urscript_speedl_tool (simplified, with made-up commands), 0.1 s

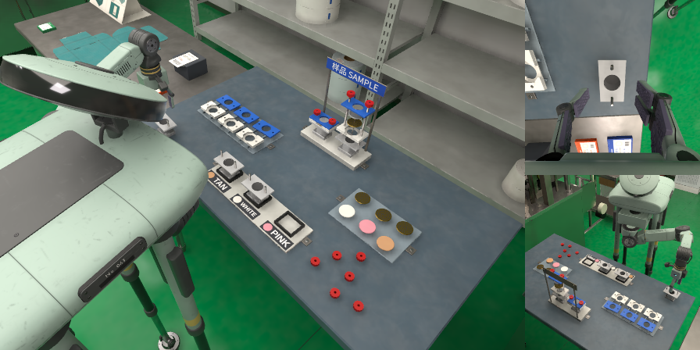R -360 788 1058, 0 100 0, -79 0 -62, 75. Base. Camera 899, 0 73 68, 100 0 0

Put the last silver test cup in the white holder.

speedl(in_tool([0.005, -0.004, 0.049, 0.00, 0.00, 0.00]), a=5)
rq_move(95)
set_base([0.000, 0.000, 0.00])
